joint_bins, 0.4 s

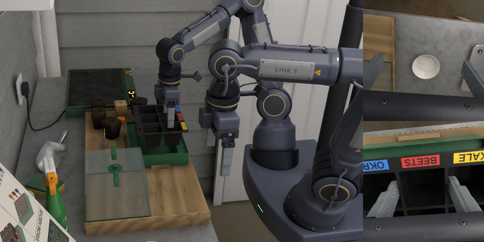R joints 22 15 35 107 -30 68 26, 405 -221 151, 0 0 -100, 2 100 0, 67. L joints -26 3 -10 93 -19 90 18, 375 215 289, 0 0 -100, 0 100 0, 110. Torso joints 522. Camera 640 1012 822, -19 -86 -48, -98 20 4

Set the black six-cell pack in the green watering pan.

133 141 129 130 117 118 134 144 128 128 128 127 128 129 128 255 127
